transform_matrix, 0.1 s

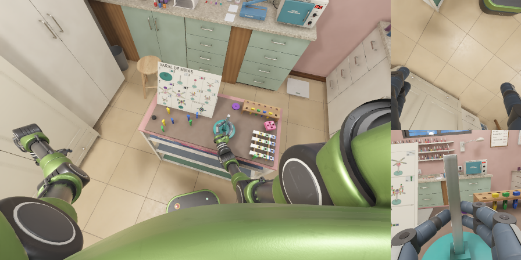R 526 -308 123, 84 -54 0, -54 -84 1, 10, tips 0 -14 145, 12 13 146, -12 13 146. L 442 594 188, 0 0 -100, -100 0 0, 126, tips 0 75 145, 12 -74 147, -12 -74 147. Base. Camera 94 -12 1021, 43 -10 -90, -22 -98 0
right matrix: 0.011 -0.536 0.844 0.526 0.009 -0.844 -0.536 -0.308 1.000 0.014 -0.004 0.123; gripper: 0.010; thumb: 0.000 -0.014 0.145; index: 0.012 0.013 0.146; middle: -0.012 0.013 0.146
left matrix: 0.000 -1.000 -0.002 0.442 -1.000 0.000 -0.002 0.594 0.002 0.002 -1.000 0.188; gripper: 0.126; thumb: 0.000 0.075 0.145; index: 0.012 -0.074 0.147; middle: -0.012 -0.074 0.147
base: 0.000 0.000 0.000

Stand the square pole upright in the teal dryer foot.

right matrix: 0.012 -0.536 0.844 0.525 0.008 -0.844 -0.536 -0.308 1.000 0.013 -0.005 0.120; gripper: 0.000; thumb: 0.000 0.009 0.134; index: 0.012 -0.007 0.137; middle: -0.012 -0.009 0.135
left matrix: 0.000 -1.000 -0.003 0.442 -1.000 0.000 -0.003 0.594 0.003 0.003 -1.000 0.188
